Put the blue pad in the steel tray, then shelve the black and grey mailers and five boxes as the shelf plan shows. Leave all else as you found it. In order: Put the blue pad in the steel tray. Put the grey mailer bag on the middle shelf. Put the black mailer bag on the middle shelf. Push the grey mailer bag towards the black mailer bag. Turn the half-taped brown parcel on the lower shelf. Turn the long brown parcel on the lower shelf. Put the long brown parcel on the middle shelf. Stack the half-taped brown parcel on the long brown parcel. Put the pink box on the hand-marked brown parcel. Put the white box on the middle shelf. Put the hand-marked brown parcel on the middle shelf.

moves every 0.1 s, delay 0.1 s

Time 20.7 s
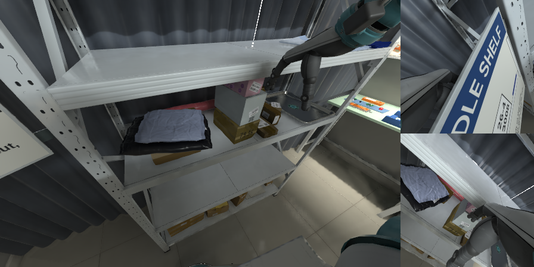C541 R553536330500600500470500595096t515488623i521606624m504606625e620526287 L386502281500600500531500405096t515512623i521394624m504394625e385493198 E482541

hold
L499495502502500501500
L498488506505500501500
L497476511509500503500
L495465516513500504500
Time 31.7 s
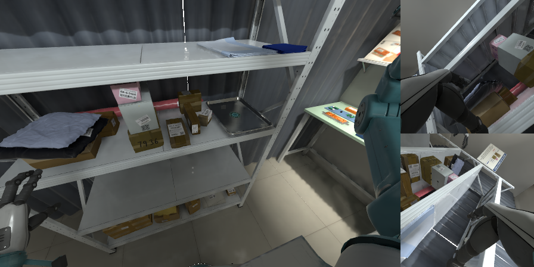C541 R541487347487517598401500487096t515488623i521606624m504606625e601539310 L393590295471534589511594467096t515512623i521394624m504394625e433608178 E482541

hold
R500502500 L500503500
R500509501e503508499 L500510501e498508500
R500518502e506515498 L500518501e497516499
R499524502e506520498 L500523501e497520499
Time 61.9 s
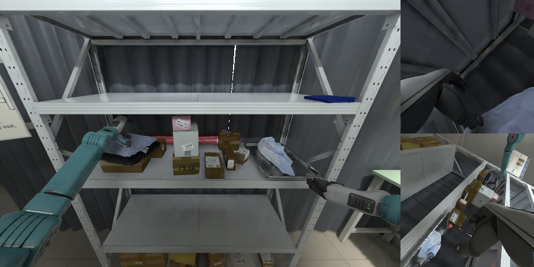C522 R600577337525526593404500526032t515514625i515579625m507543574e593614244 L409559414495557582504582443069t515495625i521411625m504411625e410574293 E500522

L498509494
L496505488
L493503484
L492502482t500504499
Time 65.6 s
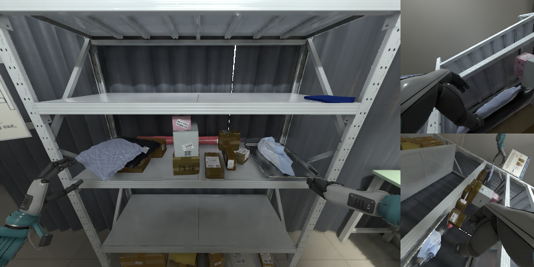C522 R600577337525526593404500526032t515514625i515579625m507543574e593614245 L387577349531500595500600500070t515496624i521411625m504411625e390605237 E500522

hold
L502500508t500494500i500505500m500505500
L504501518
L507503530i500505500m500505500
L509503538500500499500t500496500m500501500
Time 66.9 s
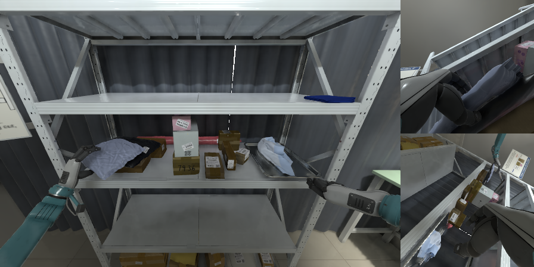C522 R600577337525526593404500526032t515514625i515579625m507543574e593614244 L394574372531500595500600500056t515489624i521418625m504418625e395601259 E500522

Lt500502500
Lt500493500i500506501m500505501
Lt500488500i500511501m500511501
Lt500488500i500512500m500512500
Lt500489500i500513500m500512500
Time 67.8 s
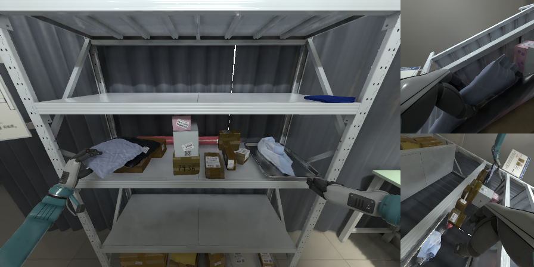C522 R600577337525526593404500526032t515514625i515579625m507543574e593614244 L394574371531500595501600500018t515472625i521439626m504439626e395601259 E500522

Lt500494499
Lt501492498i500506498m500503499
Lt502478493i499515495m500507497
Lt504466485i499522490m500512494
Lt504468485i499521490
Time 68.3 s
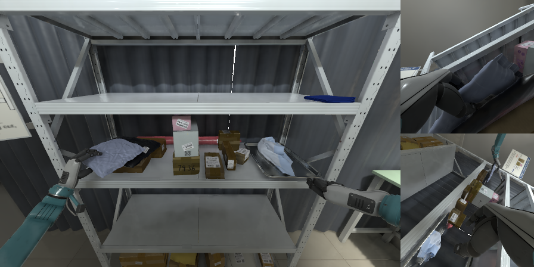C522 R600577337525526593404500526032t515514625i515579625m507543574e593614244 L394574371531500595501600500010t515467624i521443625m504441625e395601259 E500522

Lt503475488i497517492m501509496
L499499495501499500500t502478490i496513494m501507498
L498498486503497500500t501480492i502514495m501505499
L497497475505494499500t499483493i504513496m500504499
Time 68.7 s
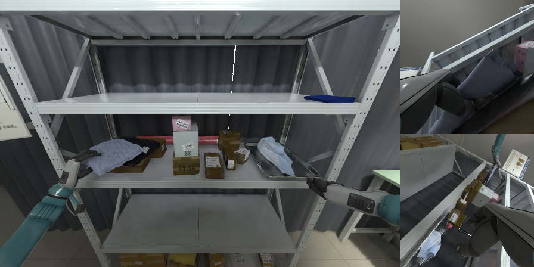C522 R600577337525526593404500526032t515514625i515579625m507543574e593614244 L394574371531499595500600501001t518461623i516445624m504446623e395601259 E500522

L497495465507492498500t499487496i501511497m500504499
L496491458510491498500t499490497i499508498m500503499e519526469
L496488454514490498500t498492498i499506498m500503499e525526472
L498484451519491498500t498492498i500505498m500502499e529523477
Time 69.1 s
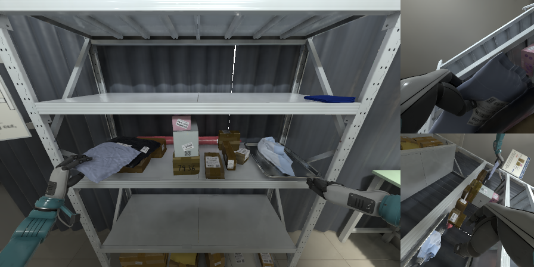C522 R600577337525526593403500526032t515514625i515579625m507543574e593614245 L392571358521490597502599510005t518465624i521445625m504445625e399609247 E500522

L500479449524492497500t498493499i500504499m500502500
L505472451525493497500t498494498i500503499
L513465457525494498500t498494498
L523459466521496499500m500502499
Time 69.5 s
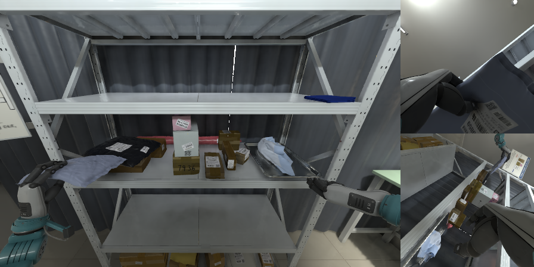C522 R600577337525526593404500526032t515514625i515579625m507543574e594614245 L391562337508461592503592539009t517468625i521444626m504444626e412618240 E500522

L532455478516497499500t499494499i500504499e523505508
L539453488510498499500t499494499i500503499e514502509
L544452495506499500500e508500512
L545453498504499500500t499494499e511499518
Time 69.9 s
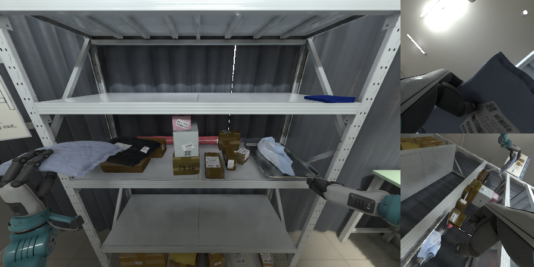C522 R600577337525526593404500526032t515514625i515579625m507543574e593614244 L403543326502441581501581559010t516469625i522444626m504444626e421620242 E500522

L545453499504499500500
L546454500503499500500m500501500
L547453500503499500500
L546453500
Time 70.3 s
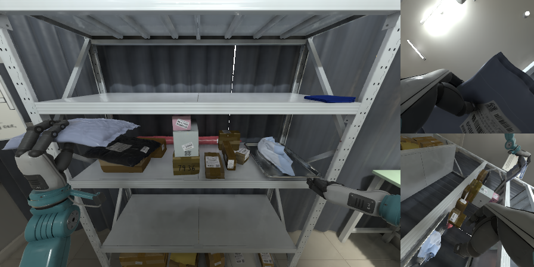C522 R600577337525526593404500526032t515514625i515579625m507543574e593614244 L422524325500437578501578563010t516469625i522444626m504444626e428619251 E500522

L546453499503500500500
L545454499t499495499
L546453500503499501500e526477537
L546453500e525473536
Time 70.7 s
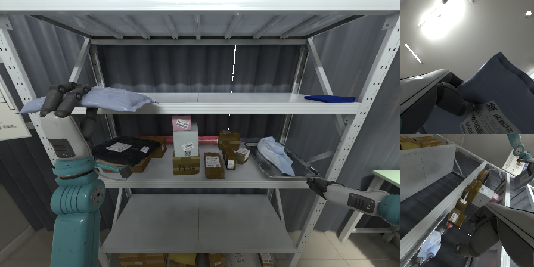C522 R600577337525526593404500526032t515514625i515579625m507543574e593614244 L441504325499435576501576565011t516469626i522444626m504443626e440614266 E500522

L546454500502499501500e527470533
L544455501502499501500e530468530
L544456504503499502500e531465527
L539461511502498502500e525465524
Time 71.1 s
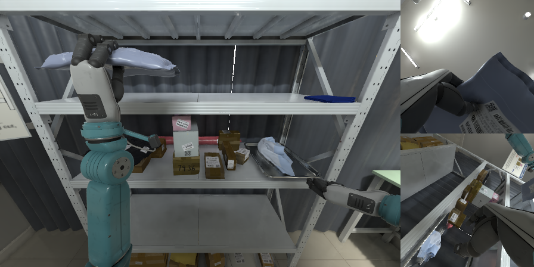C522 R600577337525526593404500526032t515514625i515579625m507543574e593614244 L460485325498433574499574567011t516469626i522444626m504443626e453601280 E500522

L531469521502499501500e513468522
L520479534e497471521
L511488545e483473521
L504495552498501500500e473474521
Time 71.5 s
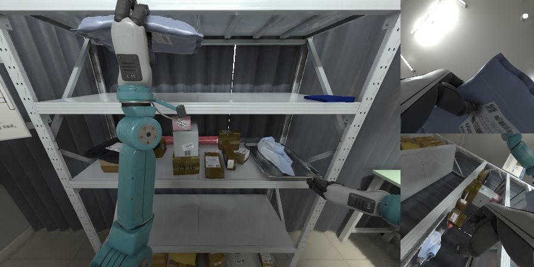C522 R600577337525526593404500526032t515514625i515579625m507543574e593614245 L473471334498431572497572569011t516469626i522444626m504443626e459587290 E500522

L502500556497501500500e469472520
L500505555495502500500e470473516
L499512550492502501500e474479511
L499521539490502501500e483494504
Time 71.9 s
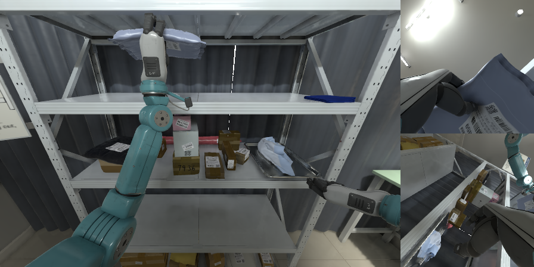C522 R600577337525526593404500526032t515514625i515579625m507543574e593614244 L475471356499433575498575567011t516470626i522444626m504443626e448576298 E500522

L499529526488502501500e495512496
L500535514486501500500e507527488
L501539505484499500500e517535482
L502537499484498500500e527536478
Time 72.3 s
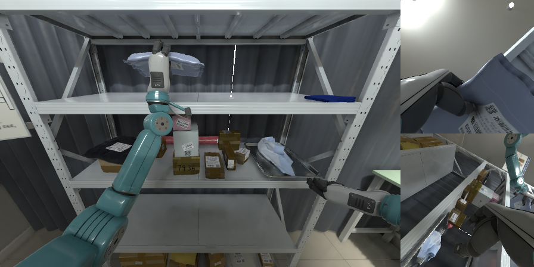C522 R600577337525526593404500526032t515514625i515579625m507543574e593614244 L474483369501447585499585553011t516470626i522444626m504443626e445579297 E500522

L501532496486498499500e539530475
L501523496489498499500e544520476
L500515497492498500500e540509480
L499508496496498500500e529504485
